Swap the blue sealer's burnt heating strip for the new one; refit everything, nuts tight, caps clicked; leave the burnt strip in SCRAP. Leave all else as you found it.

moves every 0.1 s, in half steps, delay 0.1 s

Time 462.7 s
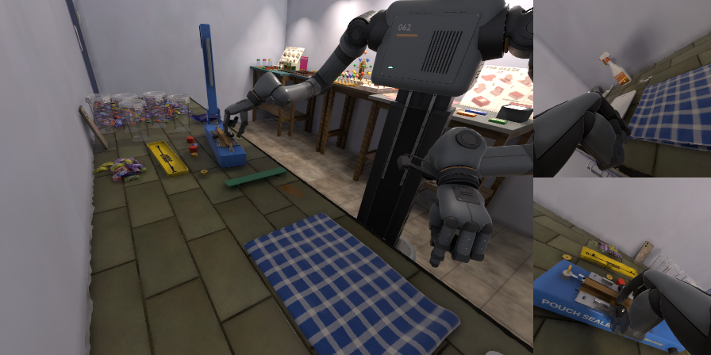C530 R472583472484598493403483484014t517525624i525567625m506544575r487540567e564544547 L578582324489594468530534589000t524456581i524453624m506456575r487459567e681545375

R463496547e491480516
R463494510e474492495
R487494458
R517498429
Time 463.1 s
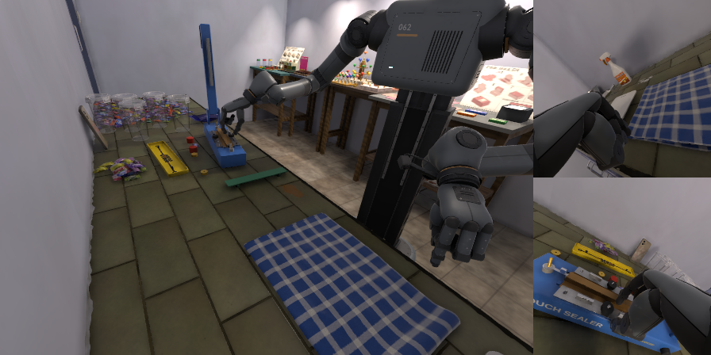C530 R465581478484598493403483484013t517525624i525564624m506544575r487540567e561542548 L578582324489594468531534589000t524456581i524453624m506456575r487459567e681545375

R538504448i500502501
R538508487
R511510543 L502498499
R481508572i500498499 L501498502
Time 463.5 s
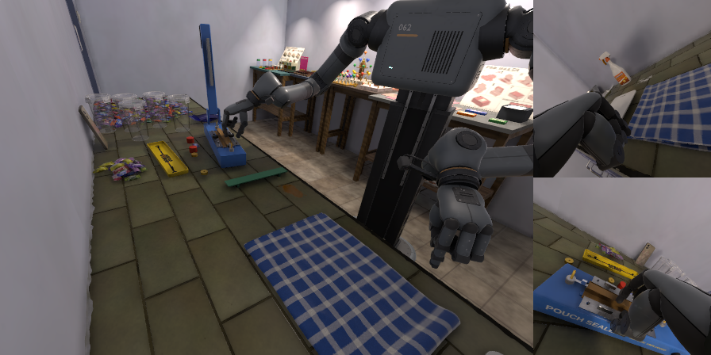C530 R472582470483598493403482483016t517525624i526570626m506544575r487540567e564544547 L578583323489594468530534589000t524456581i524453624m506456575r487459567e682545375

R462502552 L497498503
R462494509
R489492455e469506476
R519498428e477516468
